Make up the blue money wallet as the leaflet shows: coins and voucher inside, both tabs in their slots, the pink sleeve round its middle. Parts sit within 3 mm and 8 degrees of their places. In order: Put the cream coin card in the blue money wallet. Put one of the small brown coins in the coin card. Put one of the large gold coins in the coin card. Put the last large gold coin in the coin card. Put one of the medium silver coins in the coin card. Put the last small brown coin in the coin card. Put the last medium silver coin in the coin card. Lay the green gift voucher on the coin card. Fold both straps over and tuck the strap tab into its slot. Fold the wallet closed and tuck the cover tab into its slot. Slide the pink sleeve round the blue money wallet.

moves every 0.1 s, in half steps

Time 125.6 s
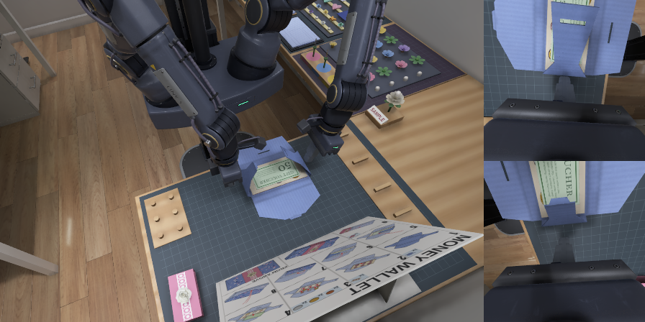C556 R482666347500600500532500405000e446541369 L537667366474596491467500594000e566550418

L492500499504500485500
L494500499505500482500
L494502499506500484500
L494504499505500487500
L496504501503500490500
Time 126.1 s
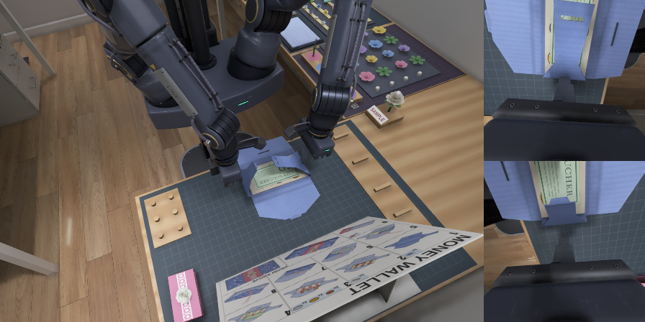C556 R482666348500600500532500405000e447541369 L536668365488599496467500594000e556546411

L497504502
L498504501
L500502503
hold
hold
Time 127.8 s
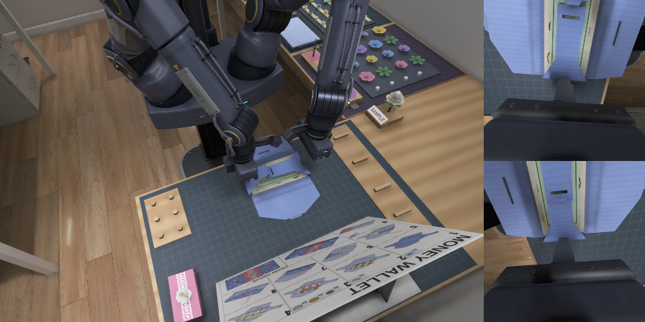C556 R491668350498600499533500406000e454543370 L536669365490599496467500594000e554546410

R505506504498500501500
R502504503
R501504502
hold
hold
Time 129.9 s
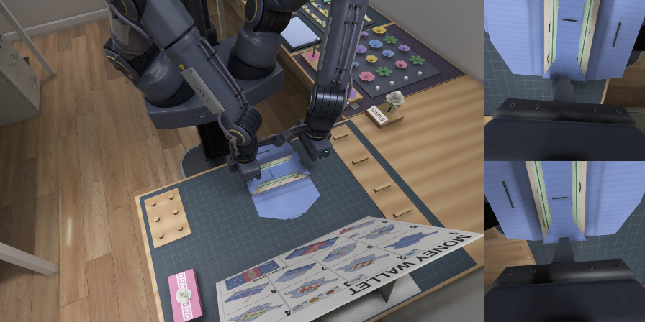C556 R493668350497600499533500406000e456544371 L535669365490599496467500594000e554546410

R504496492 L491486509
R509490481500500497500 L479470519500500497500
R509490474502500496500 L451474542501500494500
R508496473502500496500 L424490566503500493500
R505508482500502497500 L409500579504500492500
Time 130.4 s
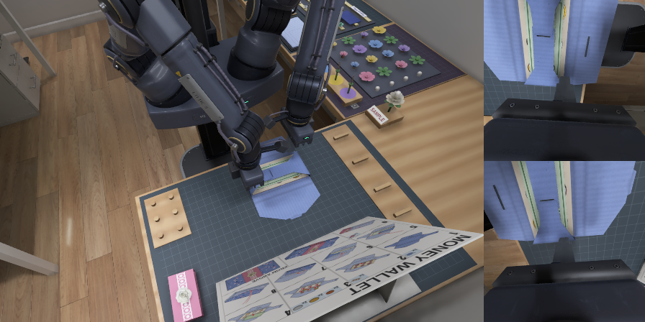C556 R495667344499600500533500405000e454545368 L523665376494600498467500594000e546539413

R503514493 L405504581503500490500
R500516500 L415506574501500492500
R500518500 L429510562503502493500
L456522538
L480530517
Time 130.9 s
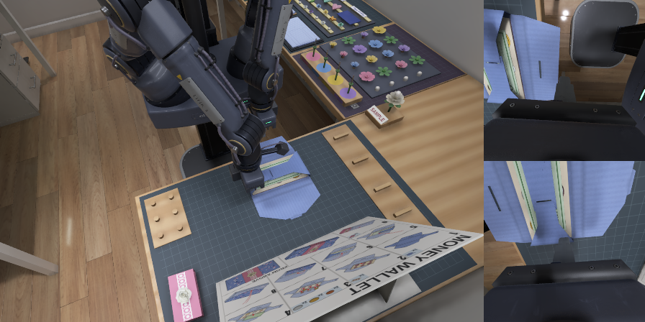C556 R495668344500600500532500405000e455547367 L505669392500600500468500595000e522534408

L495520503
hold
L500500500
hold
hold
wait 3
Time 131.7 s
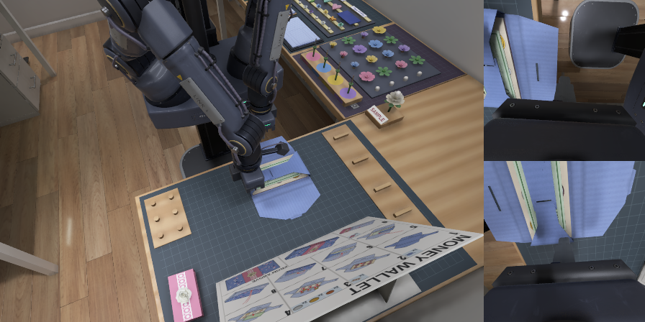C556 R495668344499600500532500405000e455547367 L505671392499600500468500595000e519536406

L500510500500498500500
L500520500
L499522498
L500520497500498497500
L503512493
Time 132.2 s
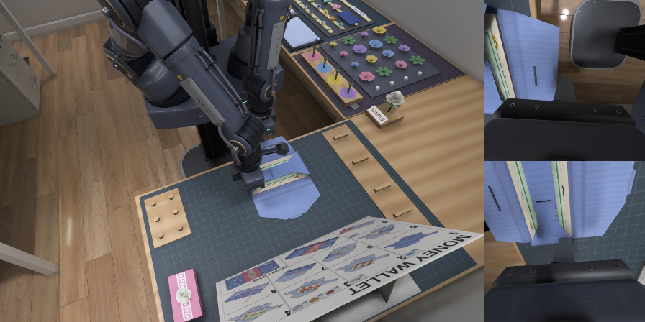C556 R495668344499600500532500405000e455547367 L505676391501600500466500594000e515540401

L503502490500500500500
L503498493
hold
hold
hold
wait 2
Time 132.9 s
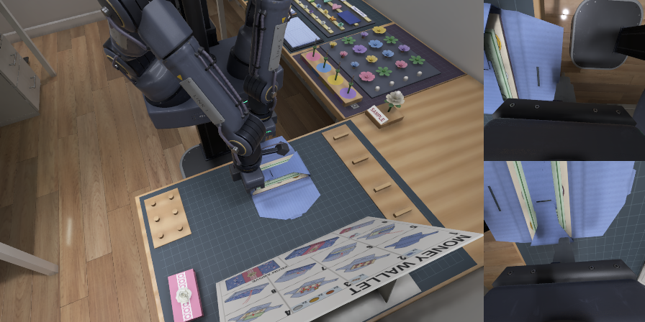C556 R495668344499600500532500405000e455547367 L505675390500600500466500594000e516540401

L500490497
L500478497
L503468493
L503462490
L506454481
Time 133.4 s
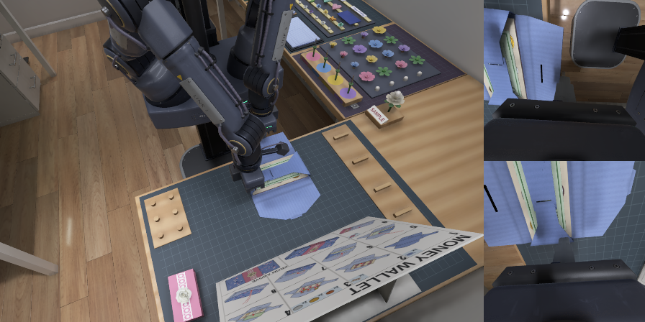C556 R495668344499600500532500405000e455547367 L506668388500600500467500594000e522536406

L509448471
L513446459
L517450451
L525460438498500501500
L531476437498500504500
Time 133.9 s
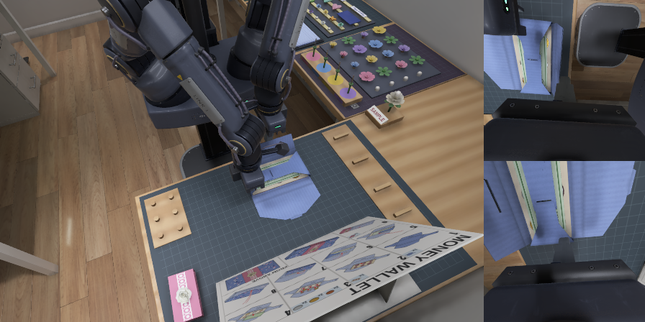C556 R495668344500600500532500405000e455547367 L511656375500600500467500594000e533533414

L544496445497500510500
L554516462495500513500
L553528482493500517500
L548534498490500521500
L542534507490500521500
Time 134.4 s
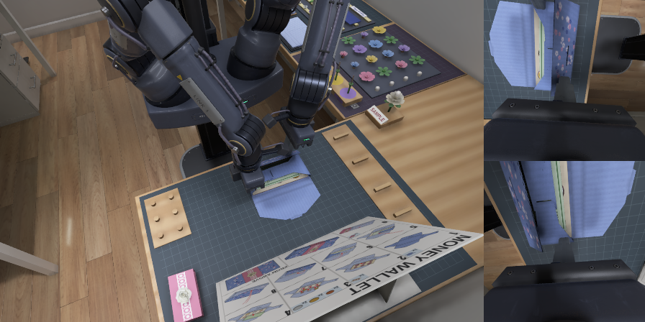C556 R495668344500600500532500405000e455547367 L523660368486599495467500594000e549540415

L534530513492498520500
L520526511495500513500
L506524505499500506500
L498518501
L497510502
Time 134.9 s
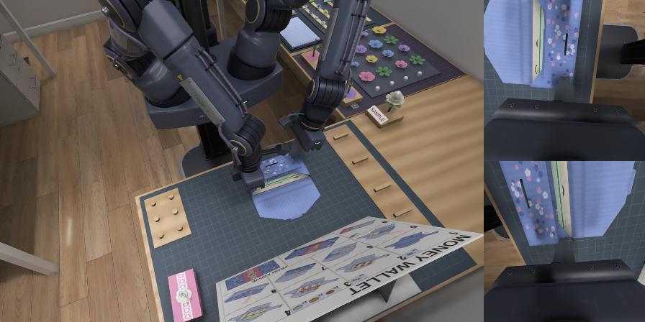C556 R496668344499600500532500405000e455547367 L528667370475597491466500594000e560546416

L496504505
hold
L496502505
hold
hold
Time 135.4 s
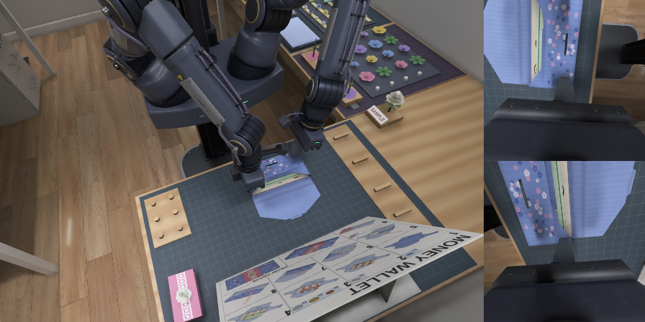C556 R496668344499600500532500405000e455547367 L528667370476597491466500594000e560546416

hold
hold
R498518501
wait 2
L497510502
R498514501500500500520 L498516504
R502496499
R508478494 L498516504
R536474475502500499500
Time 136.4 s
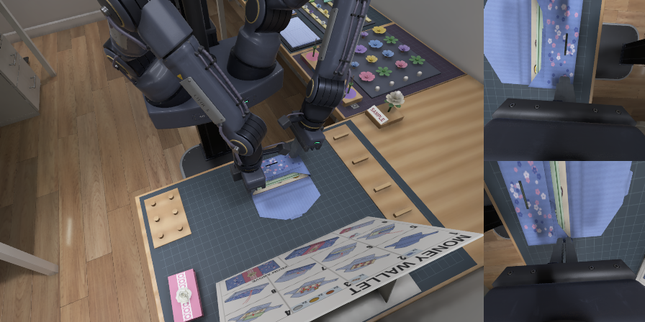C556 R496666343499600500532500405012e455546367 L528667370476597491466500594000e560546416

R564484455504498499500
R582496440506498501500
R592500436507500503500
R584506442507500503500
R572510450
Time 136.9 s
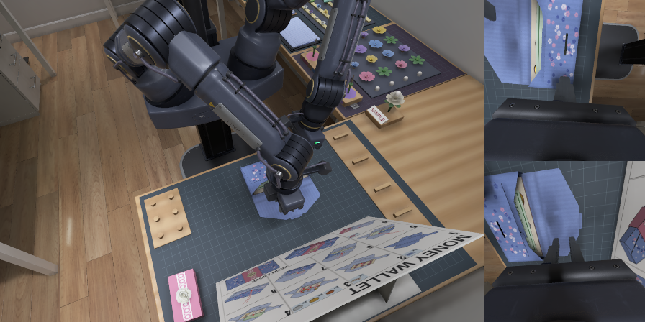C556 R518665328497600506533507406020e465562360 L528667370476597491466500594000e560546416

R544520469502500499500
R518528487
R504520495
hold
hold
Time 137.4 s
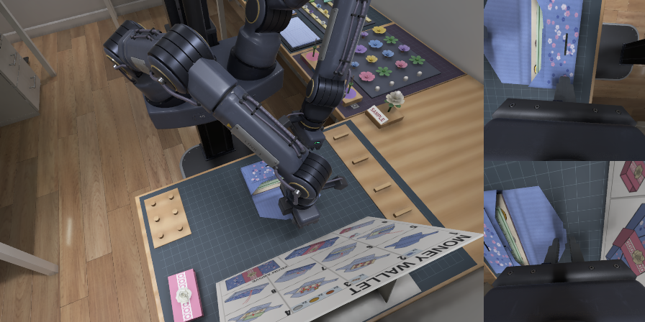C556 R524670324498600507533507406020e469572358 L528667370476597491466500594000e560546416

hold
hold
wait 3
R500510503
R501518504498502501500
R500514503
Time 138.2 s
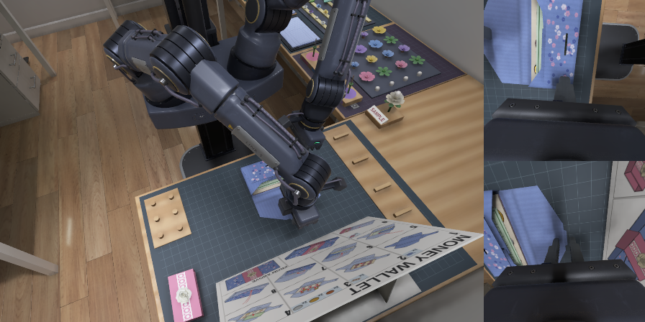C556 R524672324497600506532507406020e470573358 L528667370476597491466500594000e560546416

R500504503
hold
hold
R499502508
R496502512
R496502512
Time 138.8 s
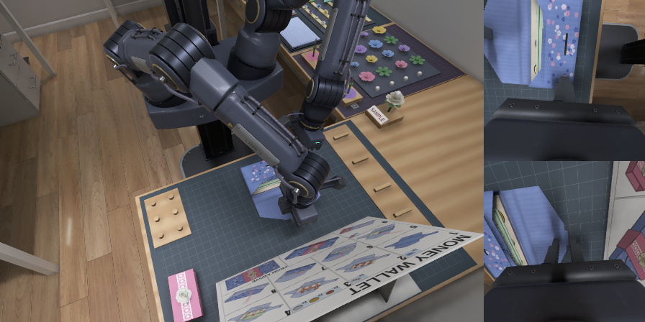C556 R524672325498600505532506405020e470572358 L528667370476597491466500594000e560546416

hold
R497502507
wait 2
R497500507
R497496507
R497492507
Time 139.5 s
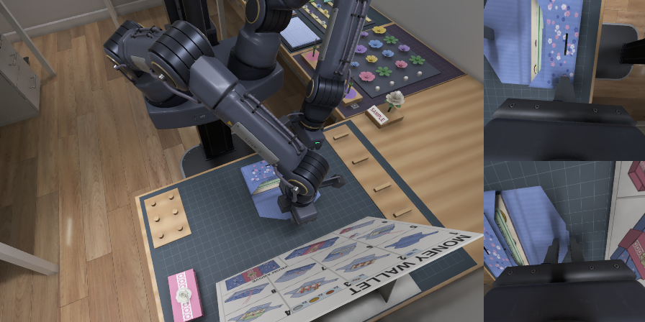C556 R523671325498600505532506405021e470571359 L528667370476597491466500594000e560546416

R499490506503500500500
R500494500508500501500
R502498496512500504500
R501502494512500504500
R499504498512500504500
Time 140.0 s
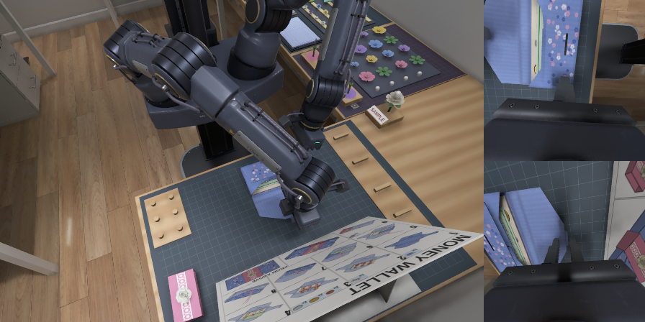C556 R524671325495599514532514406020e470575357 L528667370476597491466500594000e560546416

R496504505
R497500510503500500500
R497492510
R497484507
R497474510
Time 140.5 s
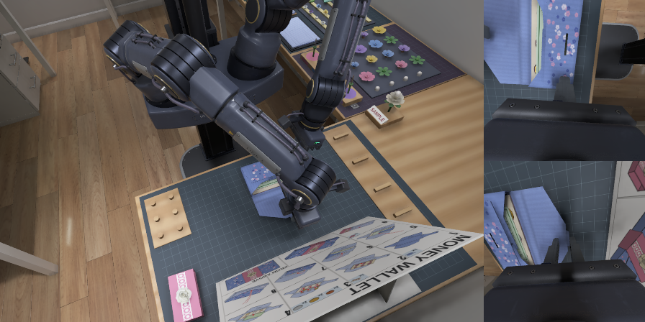C556 R523669326495599516532516407021e470575356 L528667370476597491466500594000e560546416

R495468511
R495466513
R495468513
R498480511
hold
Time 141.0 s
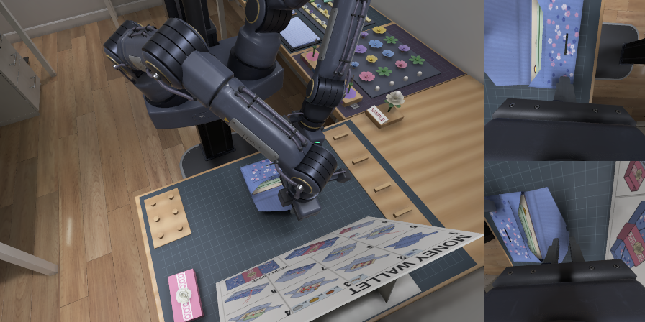C556 R523662328494599516532517407020e468569358 L528667370476597491466500594000e560546416

hold
R500500503 L497516502
R498498504
R497488510503500500500
R496478515507500503500
R494474519507500503500
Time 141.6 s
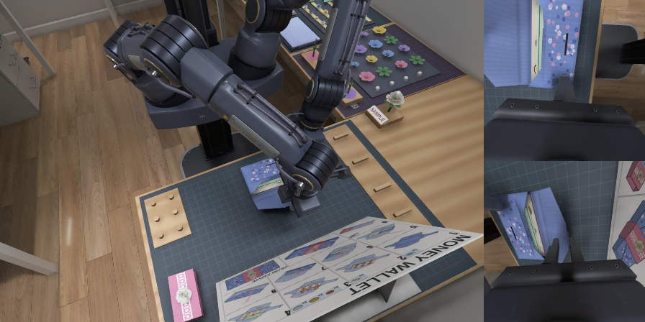C556 R522659329493598518531519407020e467568358 L528667370476597491466500594000e560546416

R494474519507500503500
R493474522508500501500
R492476523508500501500
R490480524507500503500
R492486523507500503500
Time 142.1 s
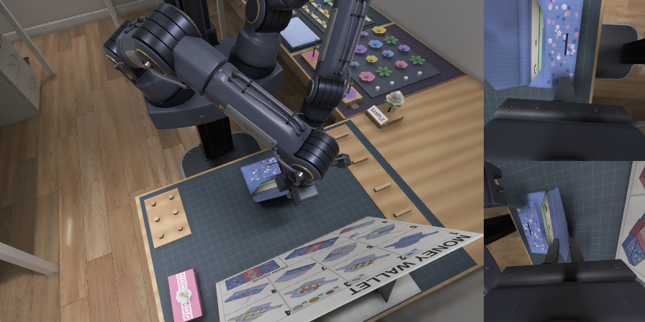C556 R520653335491597524531526409020e465564359 L528667370476597491466500594000e560546416

R493500517
R495516511e505502504
R497522507
R497520507
R498512504
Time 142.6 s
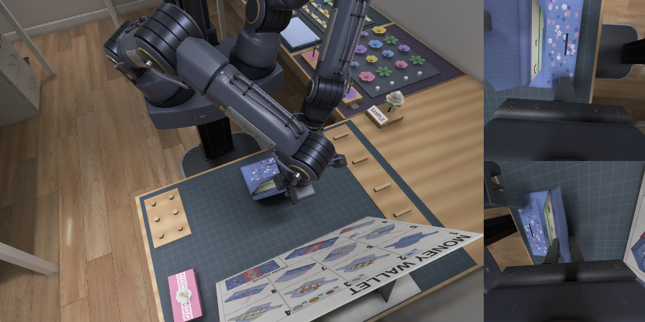C556 R520657337491596526531527409020e466564360 L528667370476597491466500594000e560546416

R497504502
hold
hold
R501506492485500496500
R506512481469500490500
R507512478465500488500
